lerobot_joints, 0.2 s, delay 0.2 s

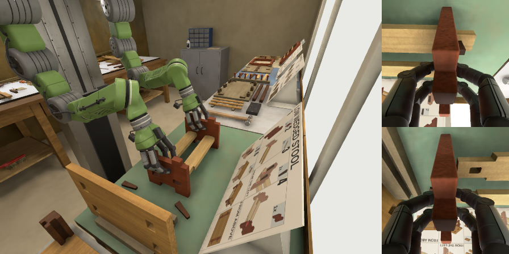R joints -4 -7 25 95 143 106 59, 547 -175 97, 42 -2 -91, -2 100 -3, 11, tips 18 -12 145, 18 15 146, -18 14 145, -18 -13 146. L joints -15 -12 38 84 142 102 73, 544 99 96, 42 0 -91, -1 100 -1, 11, tips 18 13 145, 18 -14 146, -18 -13 146, -18 13 146. Torso joints 771. Base. Camera 817 -478 485, -42 74 -52, 88 47 -4
{"right_j1.pos": -4.4, "right_j2.pos": -7.0, "right_j3.pos": 24.8, "right_j4.pos": 94.8, "right_j5.pos": 143.4, "right_j6.pos": 106.0, "right_j7.pos": 58.9, "right_grip.pos": 9, "right_thumb_x.pos": 18.1, "right_thumb_y.pos": -12.1, "right_thumb_z.pos": 145.3, "right_index_x.pos": 18.4, "right_index_y.pos": 14.8, "right_index_z.pos": 146.0, "right_middle_x.pos": -18.4, "right_middle_y.pos": 14.4, "right_middle_z.pos": 145.5, "right_ring_x.pos": -18.4, "right_ring_y.pos": -12.6, "right_ring_z.pos": 145.7, "left_j1.pos": -15.2, "left_j2.pos": -12.2, "left_j3.pos": 37.5, "left_j4.pos": 84.1, "left_j5.pos": 141.9, "left_j6.pos": 102.5, "left_j7.pos": 72.8, "left_grip.pos": 9, "left_thumb_x.pos": 18.4, "left_thumb_y.pos": 13.3, "left_thumb_z.pos": 145.5, "left_index_x.pos": 18.4, "left_index_y.pos": -13.6, "left_index_z.pos": 146.1, "left_middle_x.pos": -18.4, "left_middle_y.pos": -13.5, "left_middle_z.pos": 146.4, "left_ring_x.pos": -18.4, "left_ring_y.pos": 13.4, "left_ring_z.pos": 145.7, "t1.pos": 771.5, "forward.pos": 0.0, "left.pos": 0.0, "turn_left.pos": 0.0}

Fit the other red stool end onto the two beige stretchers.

{"right_j1.pos": -6.8, "right_j2.pos": -6.6, "right_j3.pos": 24.7, "right_j4.pos": 94.4, "right_j5.pos": 142.5, "right_j6.pos": 106.4, "right_j7.pos": 60.9, "right_grip.pos": 0, "right_thumb_x.pos": 18.1, "right_thumb_y.pos": 17.1, "right_thumb_z.pos": 126.8, "right_index_x.pos": 18.4, "right_index_y.pos": -28.7, "right_index_z.pos": 115.6, "right_middle_x.pos": -18.4, "right_middle_y.pos": -27.2, "right_middle_z.pos": 117.1, "right_ring_x.pos": -18.4, "right_ring_y.pos": 28.6, "right_ring_z.pos": 116.0, "left_j1.pos": -15.1, "left_j2.pos": -12.1, "left_j3.pos": 37.2, "left_j4.pos": 83.8, "left_j5.pos": 141.9, "left_j6.pos": 102.3, "left_j7.pos": 72.9, "left_grip.pos": 0, "left_thumb_x.pos": 18.4, "left_thumb_y.pos": -17.2, "left_thumb_z.pos": 127.6, "left_index_x.pos": 18.4, "left_index_y.pos": 29.9, "left_index_z.pos": 115.5, "left_middle_x.pos": -18.4, "left_middle_y.pos": 31.0, "left_middle_z.pos": 114.7, "left_ring_x.pos": -18.4, "left_ring_y.pos": -29.2, "left_ring_z.pos": 115.4, "t1.pos": 771.4, "forward.pos": 0.1, "left.pos": -0.1, "turn_left.pos": 0.0}
